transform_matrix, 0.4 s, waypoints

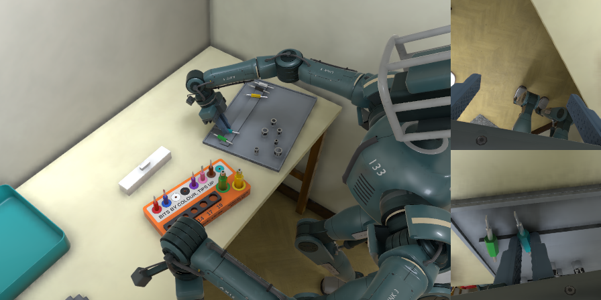R 508 -321 30, -49 9 -87, -18 -98 0, 13. L 490 352 251, 0 0 -100, 26 -97 0, 110. Base. Camera 384 666 1060, 8 -65 -76, -99 -13 1
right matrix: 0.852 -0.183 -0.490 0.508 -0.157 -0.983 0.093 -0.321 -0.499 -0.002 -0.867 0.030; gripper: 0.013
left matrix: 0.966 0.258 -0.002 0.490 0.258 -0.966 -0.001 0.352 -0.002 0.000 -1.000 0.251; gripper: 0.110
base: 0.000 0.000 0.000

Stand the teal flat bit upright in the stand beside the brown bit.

right matrix: 0.853 -0.183 -0.488 0.508 -0.158 -0.983 0.093 -0.321 -0.497 -0.002 -0.868 0.033; gripper: 0.001
left matrix: 0.966 0.258 -0.002 0.490 0.258 -0.966 -0.001 0.351 -0.002 0.000 -1.000 0.251
